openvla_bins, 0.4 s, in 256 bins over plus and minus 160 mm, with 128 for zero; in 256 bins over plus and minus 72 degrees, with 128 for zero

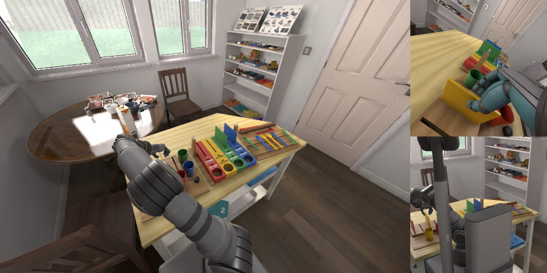R -217 93 719, -7 59 81, 89 -33 32, 22, tips 13 22 104, 18 56 106, 3 57 105. Base. Head -33 39. Camera 661, 0 -77 -63

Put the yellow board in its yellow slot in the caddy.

128 130 130 128 128 128 70 128 128 128 128 128 128 128 128 128 128 128 128 128 128
